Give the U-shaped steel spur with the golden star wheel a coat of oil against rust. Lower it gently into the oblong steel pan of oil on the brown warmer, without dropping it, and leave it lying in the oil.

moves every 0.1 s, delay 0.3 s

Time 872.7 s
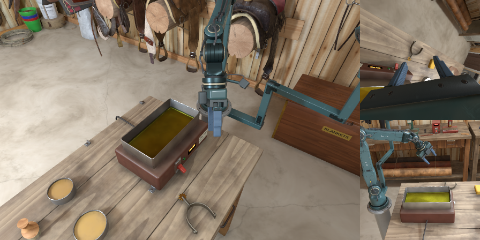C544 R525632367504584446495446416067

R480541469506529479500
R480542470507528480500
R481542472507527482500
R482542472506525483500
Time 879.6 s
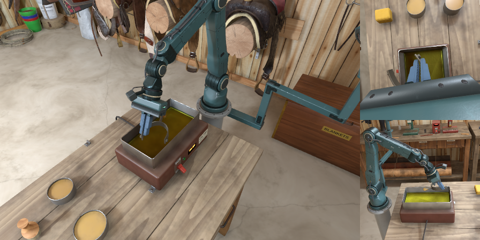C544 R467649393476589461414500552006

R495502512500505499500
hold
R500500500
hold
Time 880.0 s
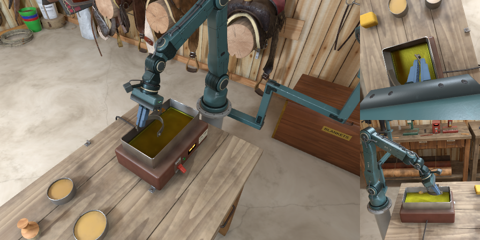C544 R463651402472589464422500563006

hold
R508502498500502500500
R514507496500503500500
R513517496500503500500
R507524497500502500500
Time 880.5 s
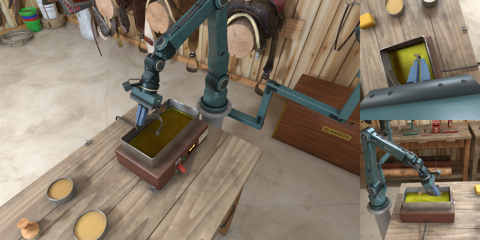C544 R463651403471589465423500563006

R503527499
R501526500
R500522501
R500517500
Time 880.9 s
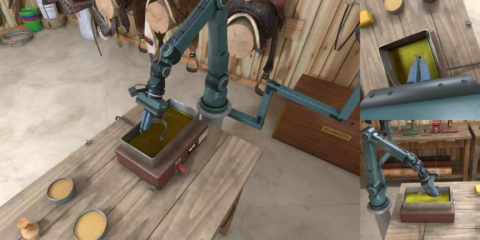C544 R467658401470589466425500566006

R500513500
R500511500
R500508500
R500506500
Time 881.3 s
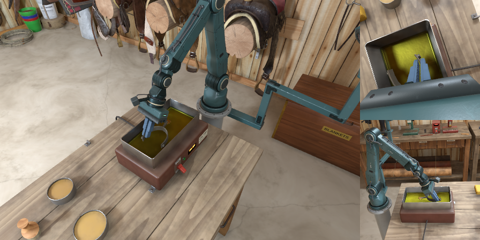C544 R467667401470589466425500566006

R500505500
R501504500
hold
hold
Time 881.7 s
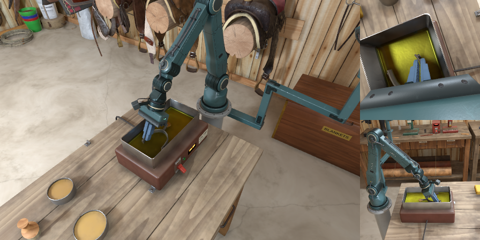C544 R467670401470589466425500566006

R500501500500500500518
hold
hold
hold
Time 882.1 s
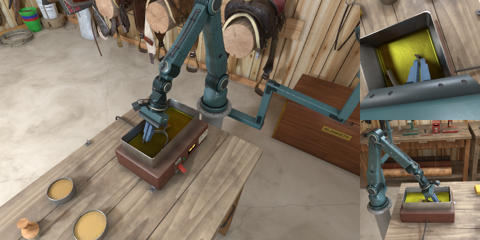C544 R467671401470589466425500566006

hold
hold
R500498501
R502490501
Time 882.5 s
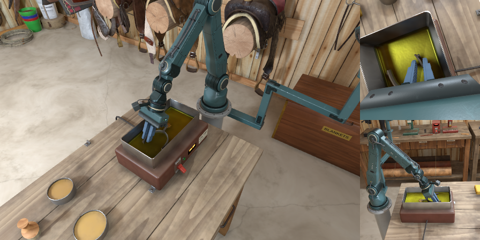C544 R467671401470589466425500566024

R504480502
R507469501
R509462501500500500540
R512458500500500500540
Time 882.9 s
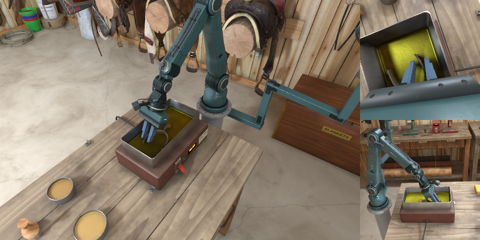C544 R468668402470589466425500566024

R514458499500500500540
R513461498500500500540
R512465498500500500540
R508471498500500500540
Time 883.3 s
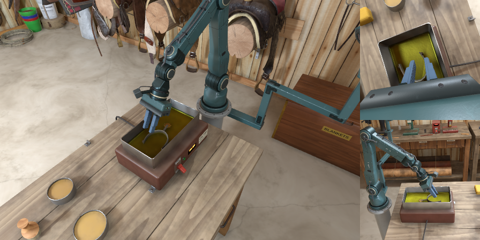C544 R472653402470589466425500566024

R505475498500500500540
R502486499500500500540
R501495500500500500523
R500500500
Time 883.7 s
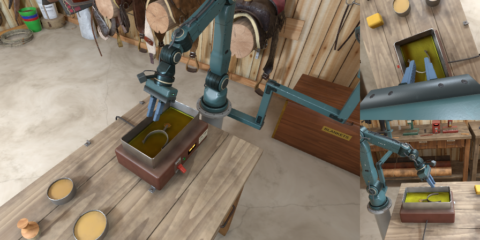C544 R476640401470589466425500566036

hold
hold
hold
hold
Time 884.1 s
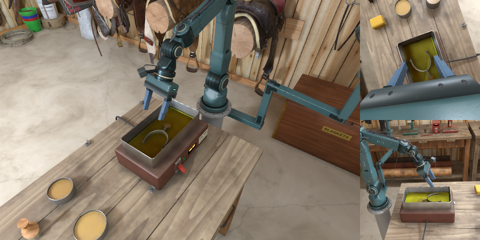C544 R477637401470589466425500566070

hold
hold
hold
hold
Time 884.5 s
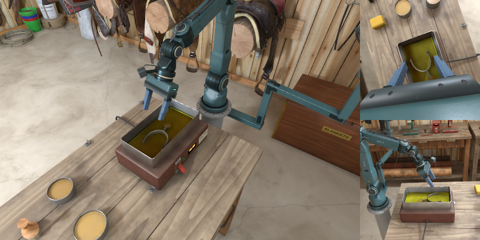C544 R476637401470589466425500566070

hold
hold
hold
hold
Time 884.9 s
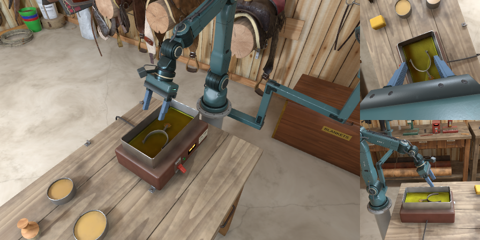C544 R476637401470589466425500566070

hold
hold
hold
hold
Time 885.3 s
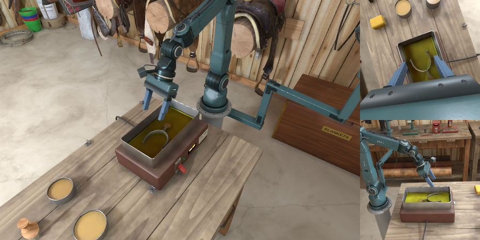C544 R476637401470589466425500566070

hold
hold
hold
hold
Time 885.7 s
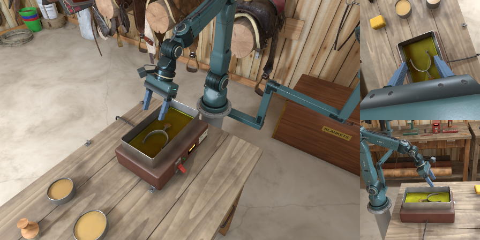C544 R476637401470589466425500566070

done
